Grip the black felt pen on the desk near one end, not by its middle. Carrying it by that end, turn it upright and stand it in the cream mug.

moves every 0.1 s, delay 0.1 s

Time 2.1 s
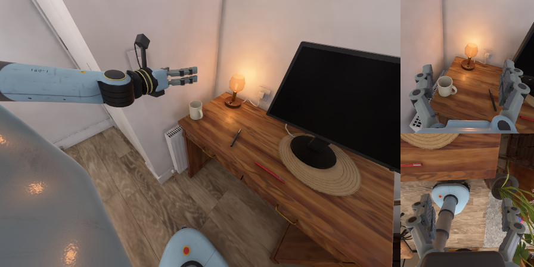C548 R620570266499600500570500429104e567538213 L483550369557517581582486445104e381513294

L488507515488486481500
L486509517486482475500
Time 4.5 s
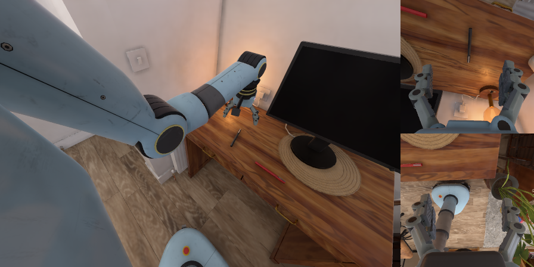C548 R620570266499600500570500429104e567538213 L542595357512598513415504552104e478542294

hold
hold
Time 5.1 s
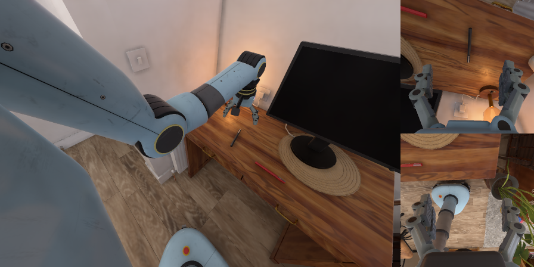C548 R620570266499600500570500429104e567538213 L542595357512598513415504552104e478542294

hold
R500502499 L499502500
R500508499e500509500 L499508500e500508501
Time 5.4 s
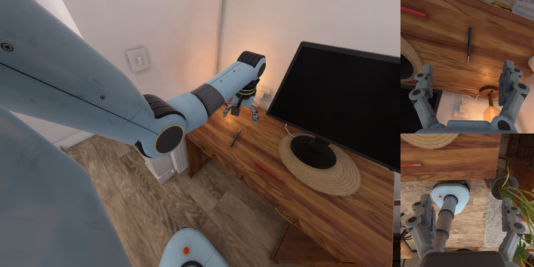C548 R620570266499600500570500429104e567538213 L542595357512598513415504552104e478542294

R499516500e500517500 L500516500e500517501
R499522500e499522500 L500523500e500522500
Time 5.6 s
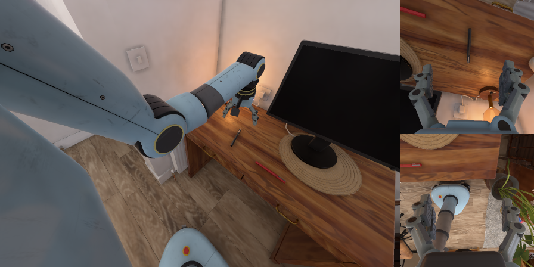C548 R620571266499600500570500429104e567537213 L541595357512598513415504552104e478541294

R500525500e499522499 L500525500e500521500
R500525499e499521499 L500524499e500521500
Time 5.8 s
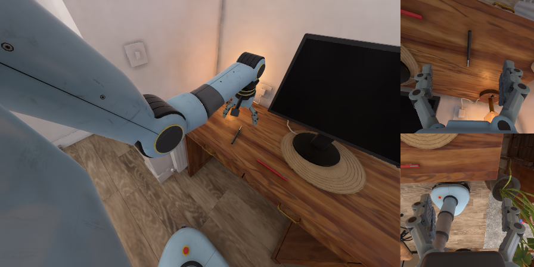C548 R620571266499600500570500429104e567537213 L542596357512598513415504552104e478541294

R500521499e500521500 L500521499e500520500
R500518500e500520500 L500519500e500520501
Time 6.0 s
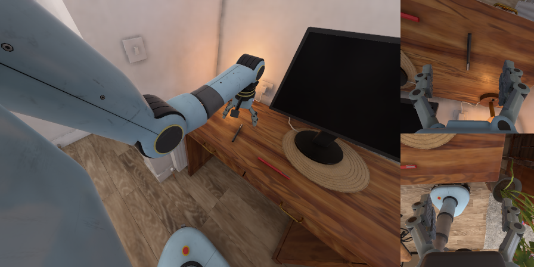C548 R620572266499600500570500429104e567538213 L542597357512598513415504552104e478541294

R500518500e500520501 L499518500e500520501
R499519500e500520500 L499518500e500520500
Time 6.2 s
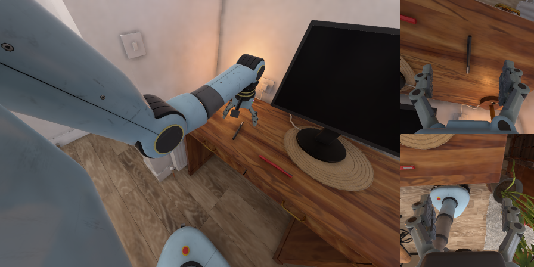C548 R620572266499600500570500429104e567538213 L542596357512598513415504552104e478541294

R499520500e500520500 L500519499e500520500
R499519500e500520500 L500519499e500520501
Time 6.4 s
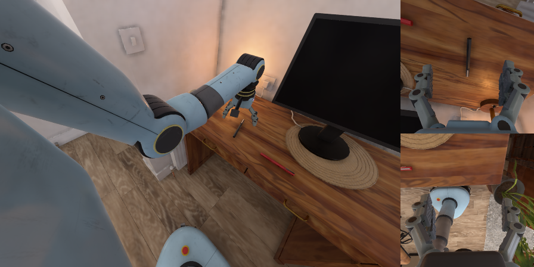C548 R620572266499600500570500429104e567538213 L541596357512598513415504552104e478541294

R500516500e501520501 L500517500e500520501
R500510500e502517501 L500511500e500518501
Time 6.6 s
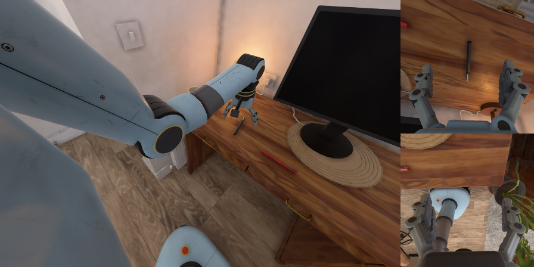C548 R619572266499600500570500429104e567538213 L542596357512598513415504552104e478541294

L500503500
hold
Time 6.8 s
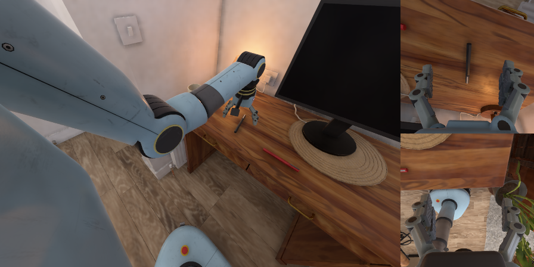C548 R620570266499600500570500429104e567538213 L541595357512598513415504552104e478542294

hold
hold
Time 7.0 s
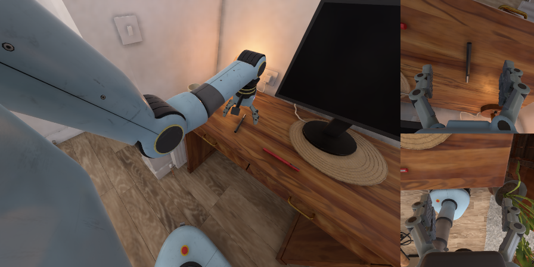C548 R620570266500600500570500429104e567538213 L542594357512598513415504552104e478542294

hold
L500509501496500504482
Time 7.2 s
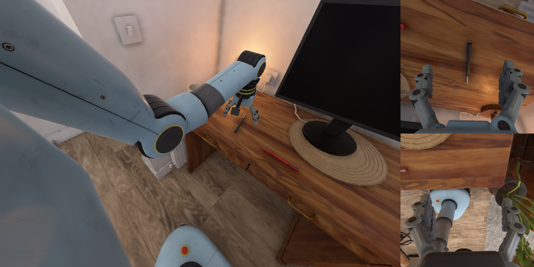C548 R620570266499600500570500429104e567538213 L542594357512598513415504552104e478542294

L501518502493500507465
L501521502492500507500
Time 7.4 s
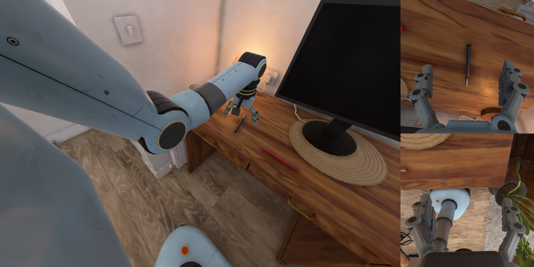C548 R620570266500600500570500429104e567538214 L542597357508599509415503552101e480541296

L500521501494500506460
L499519500496500504467
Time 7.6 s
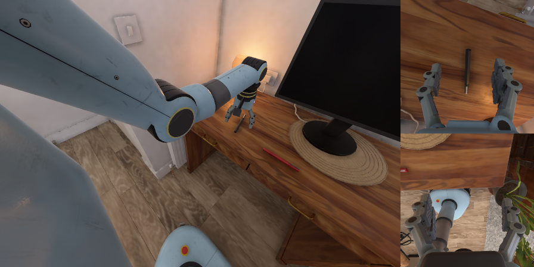C548 R620570266499600500570500429104e567538213 L542602358503600503414501552077e483538299

L500516499497500502463
L500514500499500501500
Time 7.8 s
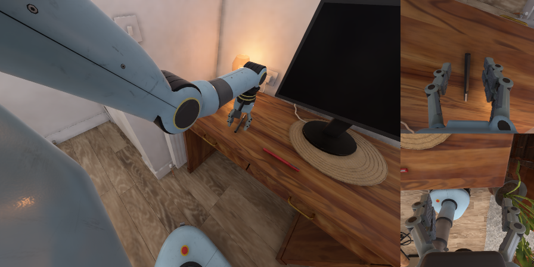C548 R620570266500600500570500429104e567538213 L542606358500600500414500552048e486535302

L500513500
L500511499
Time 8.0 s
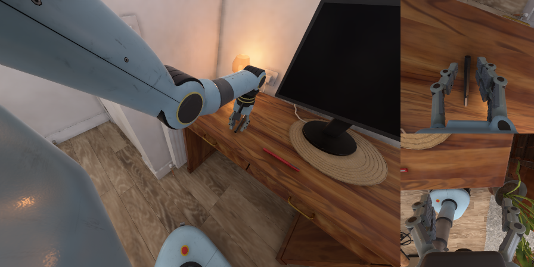C548 R620570266499600500570500429104e567538213 L542609358500600500414500552033e487533304

L500508500
L500506500
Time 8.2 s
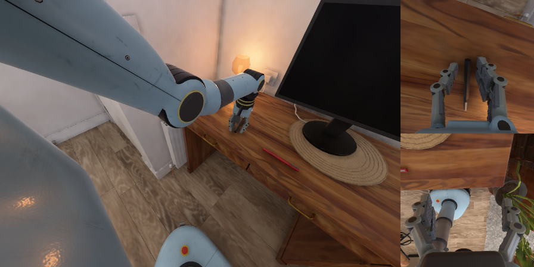C548 R620570266499600500570500429104e567538213 L542611358500600500414500552033e487533304

L500505500
L500503500
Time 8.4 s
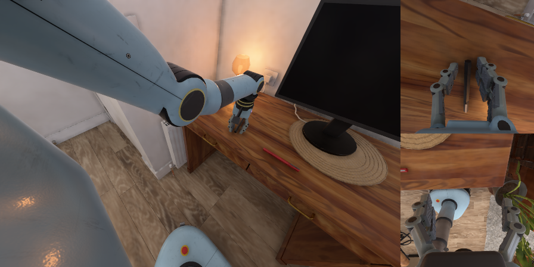C548 R620570266499600500570500429104e567538213 L542612358500600500414500552033e488532305

hold
hold
L500503500500500500490
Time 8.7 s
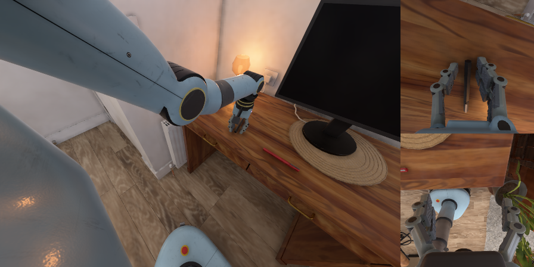C548 R620570266499600500570500429104e567538214 L542612358500600500414500552033e488532305

L500503500500500500490
L499504500500500500490
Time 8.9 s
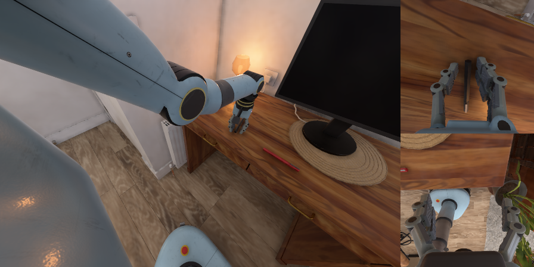C548 R620570266499600500570500429104e567538214 L542612358500600500415500552029e488532305

L498504500500500500476
hold
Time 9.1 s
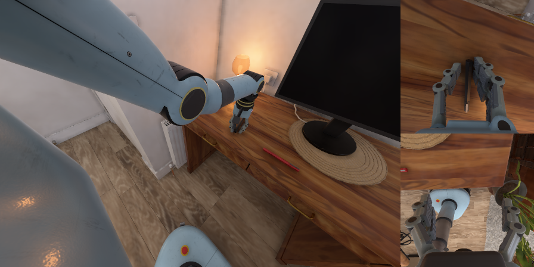C548 R620570266499600500570500429104e567538214 L542612358500600500415500552020e488532305

hold
hold
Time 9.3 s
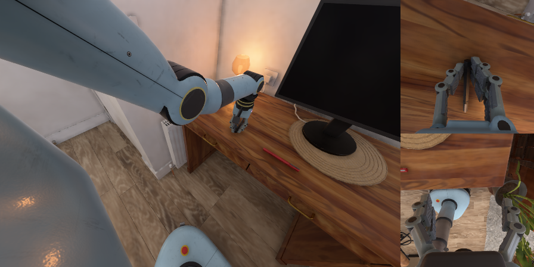C548 R620570266499600500570500429104e567538214 L542613358500600500415500552012e488532305

hold
L497498500500501501500
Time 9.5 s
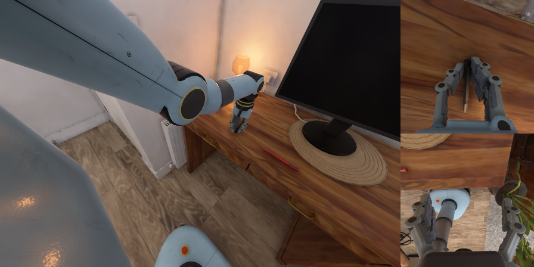C548 R620570266499600500570500429104e567538214 L542613358500600500415500552011e488532305

L494488502501503504500
L491478505501507507500
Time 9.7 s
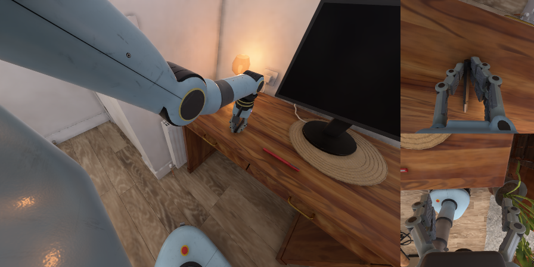C548 R620570266499600500570500429104e567538213 L541612358499600500415499553011e488532305

L487475508502511510500
L484475511502513513500
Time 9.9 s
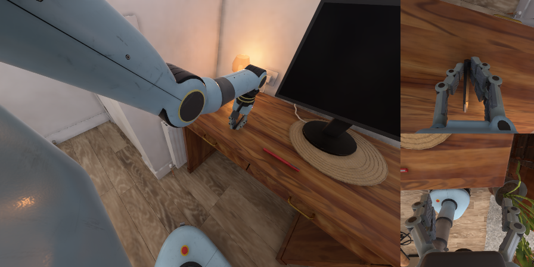C548 R620570266499600500570500429104e567538213 L539607359493600501419494558011e488533304

L483475512502513514500
L482475513502514514500
